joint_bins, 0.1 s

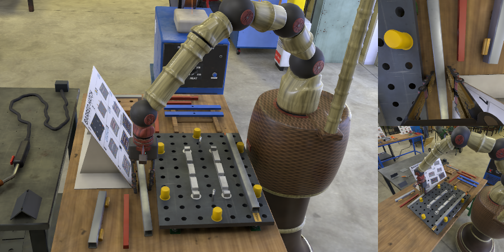R joints -25 40 27 70 0 43 115, 648 287 23, 0 -1 -100, 100 0 0, 33. Torso joints 290. Base. Camera 694 1383 933, -14 -84 -52, -99 12 7

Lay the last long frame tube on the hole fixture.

128 129 128 127 128 128 128 0 128 128 128 128
